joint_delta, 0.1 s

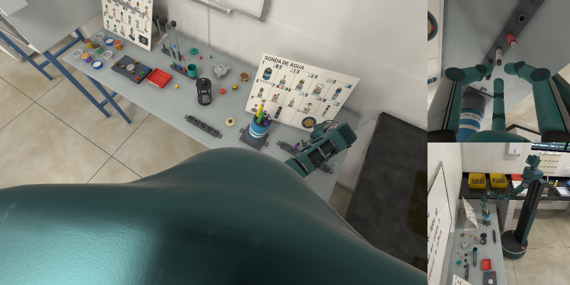R joints 41 29 69 20 -63 149, 494 -322 942, 0 0 -100, -97 24 1, 22, tips 0 -19 152, 16 9 152, -16 9 153. Torso joints 818. Base. Head 15 67. Camera 87 14 1688, 38 10 -92, 25 -97 0

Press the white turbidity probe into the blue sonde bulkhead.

R502502490497512498501t500501500i500500500m500500500 B500500500
